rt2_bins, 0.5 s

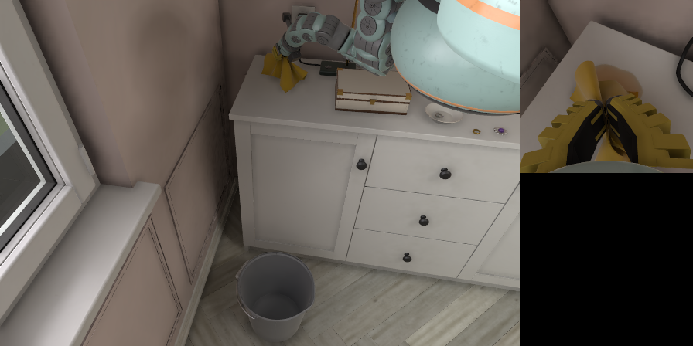R 658 -20 884, 67 -12 -73, -15 -99 3, 3. Camera -332 725 1493, 61 -39 -69, -56 -83 -2

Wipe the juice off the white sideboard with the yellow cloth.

0 132 126 130 127 128 121 239
